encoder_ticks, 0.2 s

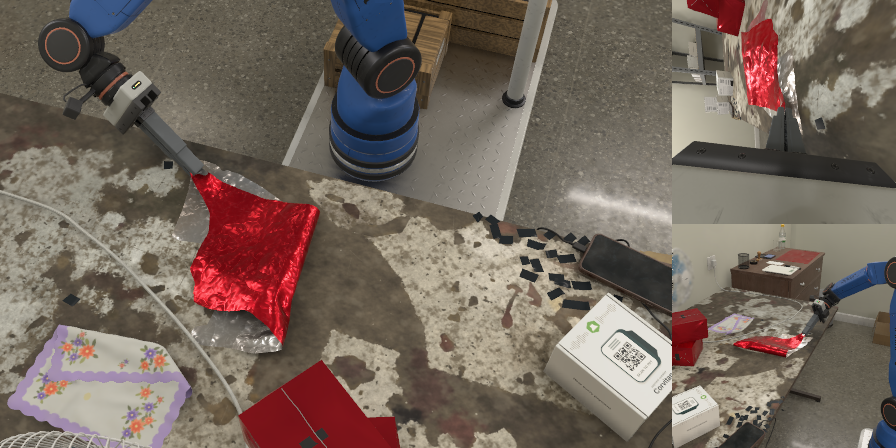R joints 43 11 112 50 89 -42, 777 -250 769, 27 80 -53, -16 -51 -84, 1. Camera 1545 245 1914, -53 -17 -83, -30 95 0
2533,2178,3327,2621,3065,1575,1

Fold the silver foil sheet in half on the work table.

2533,2183,3321,2624,3064,1578,0
